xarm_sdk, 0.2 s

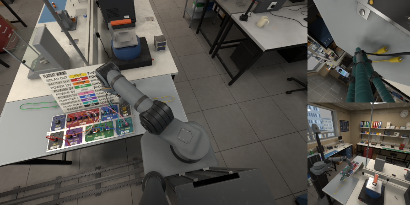R 396 147 904, -31 -73 -61, 24 56 -79, 15. Base. Camera 3 158 1708, 46 -8 -89, -17 -98 0
arm.set_servo_cartesian([396.3, 147.2, 904.0, -127.5, 0.0, 156.9])
arm.set_gripper_position(103)
base.move(0.0, 0.0, 0.0)

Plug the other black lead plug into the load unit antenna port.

arm.set_servo_cartesian([397.2, 150.3, 951.0, -129.8, 0.2, 152.6])
arm.set_gripper_position(68)
base.move(0.0, -0.2, 0.0)
